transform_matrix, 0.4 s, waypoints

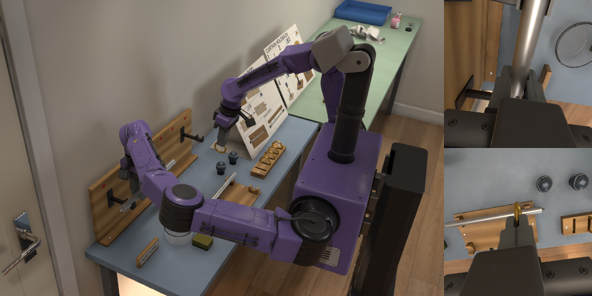R 467 -224 192, 17 -1 -99, -8 -100 0, 5. L 604 96 152, 1 0 -100, -100 8 -1, 21. Base. Camera -23 1049 1073, 30 -78 -55, -92 -38 4
right matrix: 0.982 -0.079 0.169 0.467 -0.078 -0.997 -0.012 -0.224 0.169 -0.002 -0.986 0.192; gripper: 0.005
left matrix: -0.079 -0.997 0.007 0.604 -0.997 0.079 -0.002 0.096 0.001 -0.007 -1.000 0.152; gripper: 0.021
base: 0.000 0.000 0.000

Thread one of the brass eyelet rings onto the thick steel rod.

right matrix: 0.982 -0.079 0.170 0.457 -0.078 -0.997 -0.012 -0.210 0.171 -0.001 -0.985 0.176; gripper: 0.000
left matrix: -0.079 -0.997 -0.002 0.599 -0.997 0.079 -0.002 0.096 0.002 0.002 -1.000 0.150; gripper: 0.000
